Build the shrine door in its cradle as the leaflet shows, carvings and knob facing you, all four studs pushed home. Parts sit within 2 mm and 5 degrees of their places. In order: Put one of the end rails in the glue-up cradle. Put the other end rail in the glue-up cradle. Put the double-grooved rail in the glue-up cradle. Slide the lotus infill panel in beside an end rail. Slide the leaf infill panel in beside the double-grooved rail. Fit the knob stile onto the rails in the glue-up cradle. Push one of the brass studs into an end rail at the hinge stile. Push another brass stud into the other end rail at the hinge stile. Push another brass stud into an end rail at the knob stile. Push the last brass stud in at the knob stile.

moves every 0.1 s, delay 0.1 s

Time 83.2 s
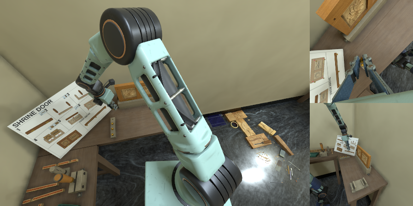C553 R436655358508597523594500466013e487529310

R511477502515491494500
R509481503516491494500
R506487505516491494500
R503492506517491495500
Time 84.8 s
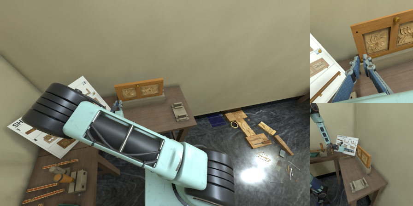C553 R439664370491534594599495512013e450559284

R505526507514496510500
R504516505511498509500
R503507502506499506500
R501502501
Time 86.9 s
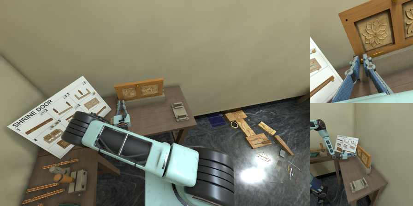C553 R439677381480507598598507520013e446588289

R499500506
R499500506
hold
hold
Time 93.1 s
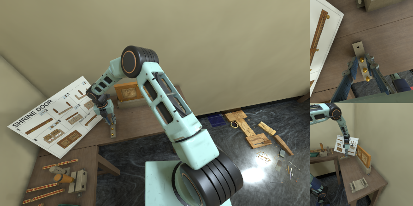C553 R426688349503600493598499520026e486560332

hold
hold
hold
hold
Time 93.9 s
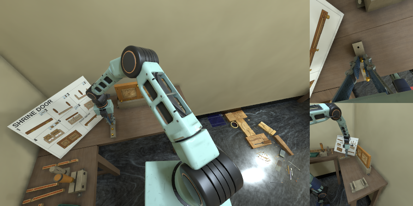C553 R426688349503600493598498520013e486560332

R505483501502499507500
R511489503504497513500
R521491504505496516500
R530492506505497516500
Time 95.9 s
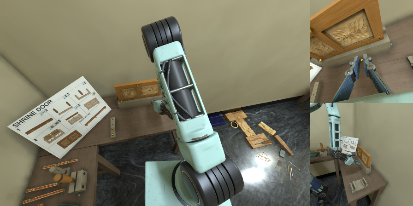C553 R498673381466562570594520528013e502542331

R520506507518505499500e477553515
R518506507518505499500e479555512
R516506506518505499500e480559508
R514505505518504499500e481558504
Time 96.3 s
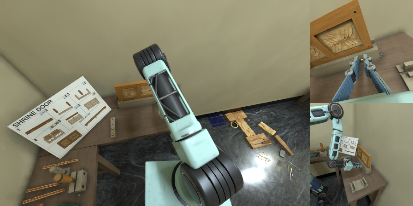C553 R507675384472542587596511526013e494563337

R511505505519504499500e483557501
R509504506518504499500e488553498
R506504507516504499500
R503503507513504499500e489536492
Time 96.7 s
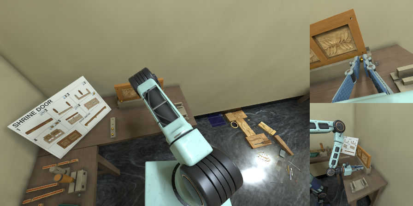C553 R511677387477517596597503523013e487587338

R502501505508503499500e487522491
hold
hold
hold
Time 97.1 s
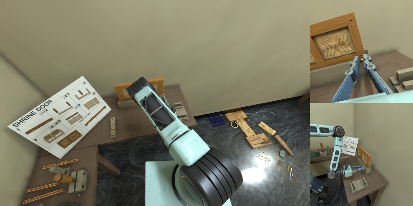C553 R512677388480508598598499520013e483596335

hold
R500501501
R500500503e498502498
R499500505e495500497
R498499506e493501495
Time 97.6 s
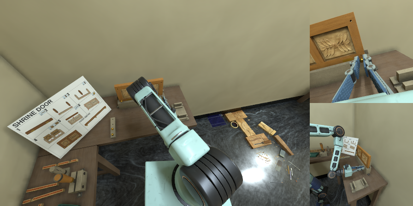C553 R512677389480508598598499520013e483596335

R498500506e493502495
R499502505e496502497
R499502505e496502497
R499500505e493502495
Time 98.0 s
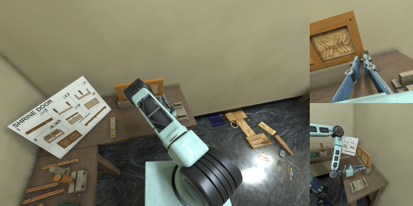C553 R511678391480508598598499520013e480597334

R499499506e492503494
R499500506e495502496
R499500507e496500497
R499500506e497502497
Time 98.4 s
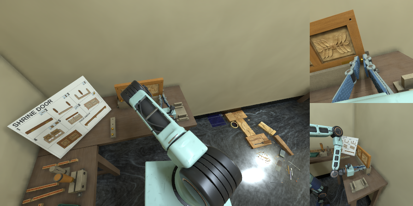C553 R511677394480508598598499520013e478598332

R500500505e496501497
R500500506e499500499
R499500506e500499500
R499500506e500499500
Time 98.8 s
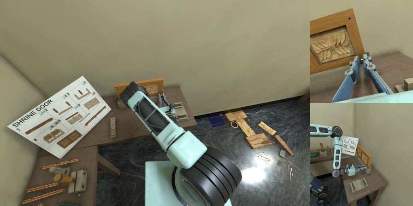C553 R510677396480508598598499520013e476598331

R500500505e501498501
hold
hold
hold
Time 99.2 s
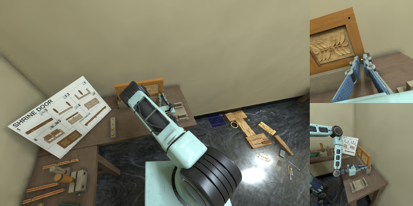C553 R510678398480508598598499520013e477598331

R500500500
hold
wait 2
R500500501500500500513
hold
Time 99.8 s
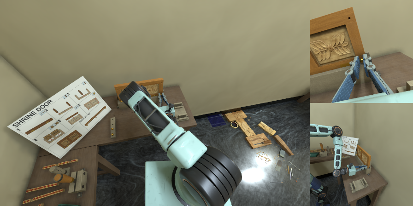C553 R510678397480508598598499520013e476598331

hold
hold
R500501497
R502500489e492509492
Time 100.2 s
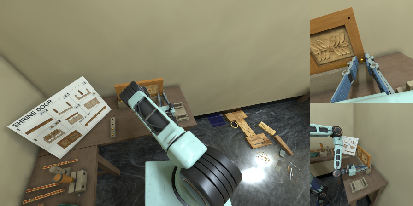C553 R510678398480508598598499520026e477598331

R503500482498501500500e485507487
R501500481493501500500e487493490
R497501483488502501500
R489501486484502501500
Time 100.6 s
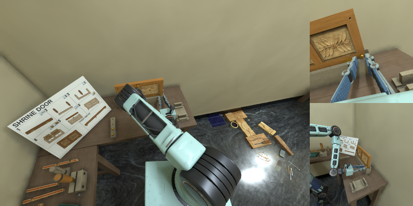C553 R511678391481513597598500519026e472598327

R482502486482501501500
R476502486482501501500
R472502486482502501500
R467502485481501501500
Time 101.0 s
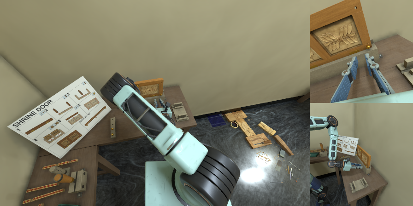C553 R502679384483539590599507515026e467580322

R465503484481501501500
R462502482481501501500e505447480
R459502481481501501500e509450481
R457503479481500501500
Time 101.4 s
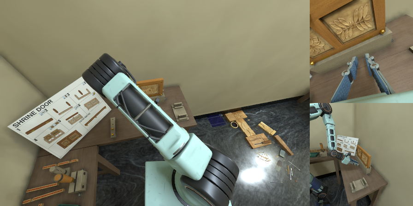C553 R487680377484562576599512510026e466558313

R457503478481500501500
R456502476481500500500
R455501473481500500500
R456500472481500500500
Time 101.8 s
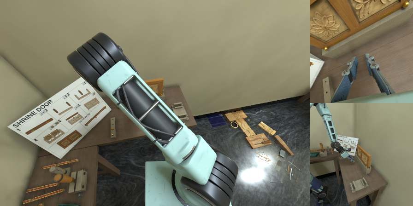C553 R468681367484581557599516506026e469541305

R456499471481500499500
R457498470481500498500
R456498468481500498500
R460497469481501497500
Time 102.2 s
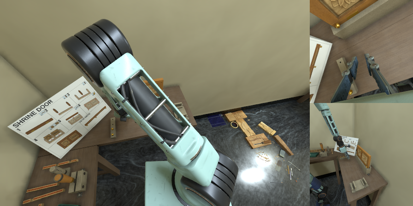C553 R448681354486594532599514501026e473534301

R462496471482501496500e501504506
R465497474482501495500e496510506
R472500478483501494500e493515508
R481502485485502494500e492518510
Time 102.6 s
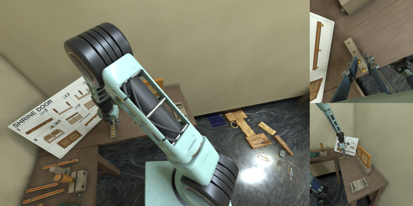C553 R432679341493600506600507497026e473535302

R490503492489502495500e493516509
R496502497494501497500e497510506
Re500503503
hold
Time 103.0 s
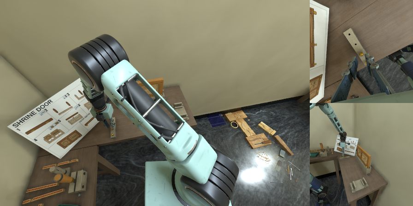C553 R428679338500600493600499494026e470541305

hold
R501509501
R501517501
R501520501
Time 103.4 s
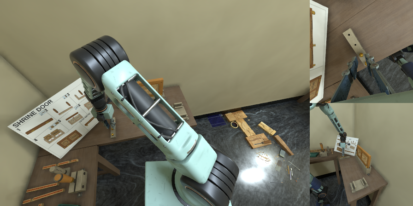C553 R428681338500600493600500494026e469543306

R500517501501500501500
R500510500
hold
hold
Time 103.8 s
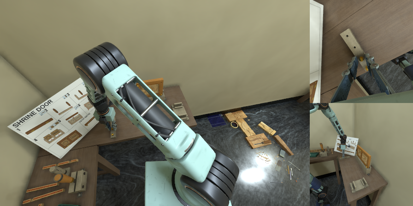C553 R428688338499600494600500494026e468547308

hold
R500500500500500500475
hold
hold
hold
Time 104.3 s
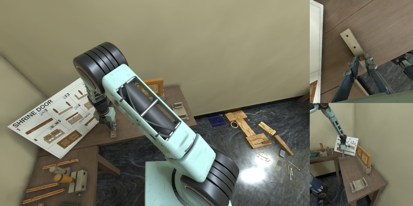C553 R428688338499600494600500494015e468547308

hold
hold
hold
hold
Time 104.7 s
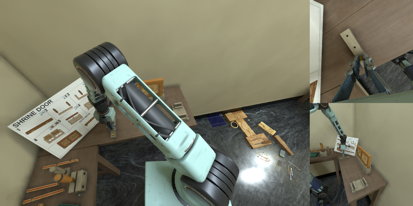C553 R428688338499600494600500494013e468547308

R500491500
R500483500501500501500
R501484502506500505500
R501491503511499510500
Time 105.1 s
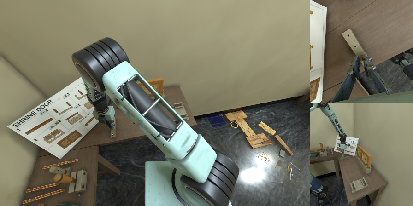C553 R428684338498600494600501494013e469544307

R502495505513499512500
R504495507514499512500
R505494509515499512500
R506493512515499512500
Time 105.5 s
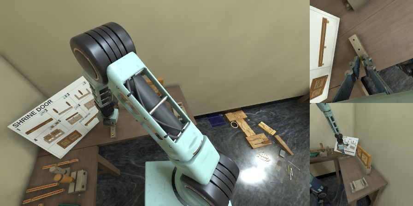C553 R430681341480597515598521498013e474536304

R508492515515500512500
R508491516515500511500
R509490518515500510500e505502507
R510489520516501510500e503505509
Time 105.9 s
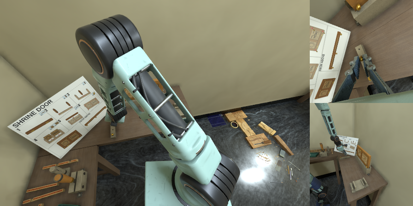C553 R433677347464586536593537505013e477533305

R510487522517501509500
R509485522517501508500
R507482522518502506500
R507479522518504505500
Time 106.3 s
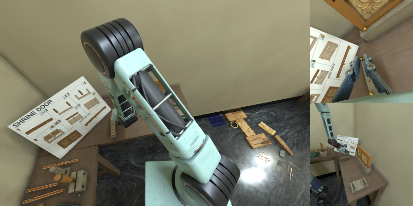C553 R437671357454569556588546514013e477535308

R506477521518505504500
R505475519519505502500
R503476517519506501500
R502476515518507501500e483511489
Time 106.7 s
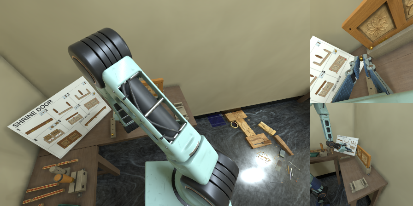C553 R440661366456549575587545522013e471538304

R502478513518508500500e483514490
R502481511517509499500
R501486510517510499500
R501489509517510500500
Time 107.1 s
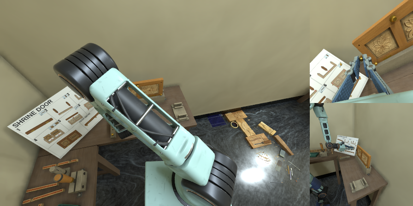C553 R441651371466528590589539522013e464543300

R501493508515509500500
R500496506513507499500
R500498503508504499500
R500499501503502500500
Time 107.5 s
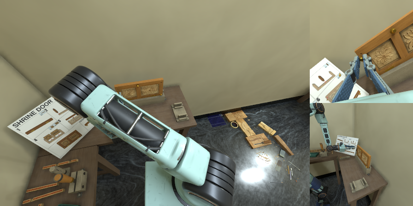C553 R441649374477508597592534519013e456554296

hold
hold
hold
R500500501
R500500503
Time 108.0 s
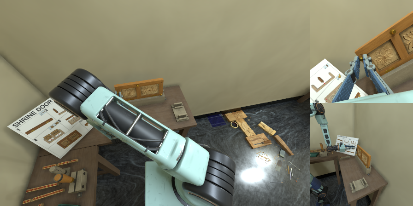C553 R441648374478507597592534518013e455556296

R499500505
R499501506
R499501506
R499501506
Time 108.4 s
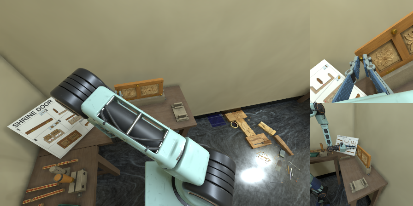C553 R441649376478507597592534518013e456556297

R499501505
R499500505
R499500506
R499500507
